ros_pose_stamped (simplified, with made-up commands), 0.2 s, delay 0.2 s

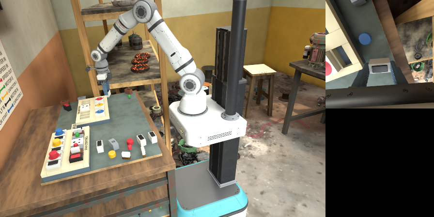R 483 -313 57, -1 0 -100, -32 -95 0, 45. Base. Camera 485 962 566, -23 -85 -47, -95 30 -7
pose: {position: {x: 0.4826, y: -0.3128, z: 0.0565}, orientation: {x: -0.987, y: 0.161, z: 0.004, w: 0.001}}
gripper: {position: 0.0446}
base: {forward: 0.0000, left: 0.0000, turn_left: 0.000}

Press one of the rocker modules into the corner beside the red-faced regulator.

pose: {position: {x: 0.5066, y: -0.2836, z: 0.1215}, orientation: {x: -0.898, y: 0.441, z: 0.004, w: -0.001}}
gripper: {position: 0.0356}
base: {forward: 0.0002, left: 0.0000, turn_left: 0.000}
